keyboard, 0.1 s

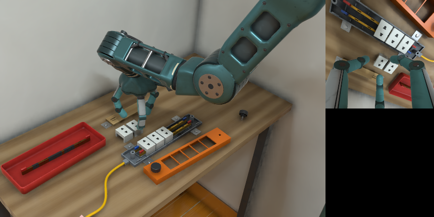R -32 677 843, 0 100 0, -71 0 -70, 58, tips 0 -37 153, 32 19 153, -32 18 152. Base. Camera 733, 3 61 79, 100 -5 0

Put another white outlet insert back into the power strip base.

-
